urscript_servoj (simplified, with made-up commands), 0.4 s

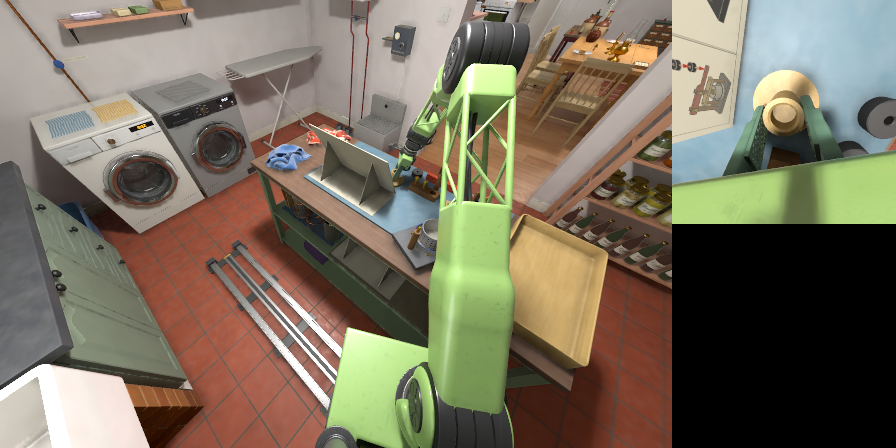R joints -6 52 89 22 39 -102, 954 146 53, 0 24 -97, 100 0 0, 41. Torso joints 671. Base. Camera 14 213 766, 61 15 -78, 24 -97 0
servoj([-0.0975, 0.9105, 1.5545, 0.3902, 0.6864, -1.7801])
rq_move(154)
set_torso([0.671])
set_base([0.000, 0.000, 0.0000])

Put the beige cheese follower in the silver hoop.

servoj([-0.0947, 0.8752, 1.5622, 0.3775, 0.7139, -1.7708])
rq_move(175)
set_base([0.000, 0.000, 0.0001])
